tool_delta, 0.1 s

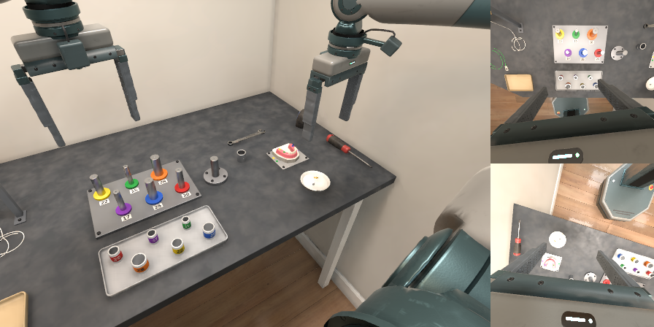R 194 342 551, 0 100 0, -78 0 -63, 128. L -280 278 444, 0 100 0, 77 0 63, 128. Camera 614, 0 64 77, 100 0 0

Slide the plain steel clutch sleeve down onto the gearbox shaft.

R500500529 L500500529
